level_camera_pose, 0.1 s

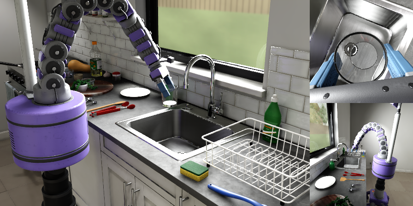R 61 486 1548, 46 88 -16, -34 1 -94, 82. Base. Camera 1613, -1 33 94, 100 2 0
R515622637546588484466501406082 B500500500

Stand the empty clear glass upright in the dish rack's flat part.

R515621637546588484466501406073 B505451499
